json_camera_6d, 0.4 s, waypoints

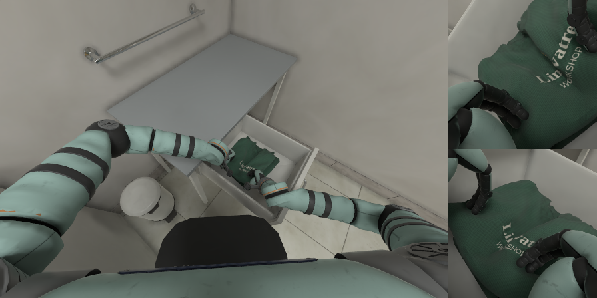R 102 139 650, -46 44 77, 34 -71 61, 54, tips 13 7 104, 18 72 105, 3 77 106. L 11 65 691, -17 58 80, -62 57 -54, 47, tips 13 -10 104, 18 -69 105, 4 -70 105. Base. Head -3 52. Camera 732, 1 -51 -86
{"right": {"position": [0.102, 0.139, 0.650], "rotation": [-0.816, -0.549, -0.181, 0.344, -0.713, 0.611], "gripper": 0.054, "thumb": [0.013, 0.007, 0.104], "index": [0.018, 0.072, 0.105], "middle": [0.003, 0.077, 0.106]}, "left": {"position": [0.011, 0.065, 0.691], "rotation": [0.767, 0.586, -0.263, -0.620, 0.568, -0.541], "gripper": 0.047, "thumb": [0.013, -0.010, 0.104], "index": [0.018, -0.069, 0.105], "middle": [0.004, -0.070, 0.105]}, "base": [0.000, 0.000, 0.000], "head": [-0.052, 0.900]}

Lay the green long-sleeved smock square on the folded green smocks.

{"right": {"position": [0.100, 0.131, 0.632], "rotation": [-0.816, -0.548, -0.182, 0.342, -0.713, 0.612], "gripper": 0.052, "thumb": [0.013, 0.007, 0.104], "index": [0.018, 0.072, 0.105], "middle": [0.003, 0.072, 0.105]}, "left": {"position": [0.009, 0.056, 0.674], "rotation": [0.766, 0.586, -0.263, -0.620, 0.567, -0.542], "gripper": 0.045, "thumb": [0.013, -0.010, 0.104], "index": [0.018, -0.068, 0.105], "middle": [0.004, -0.068, 0.105]}, "base": [0.000, 0.000, 0.000], "head": [-0.052, 0.900]}
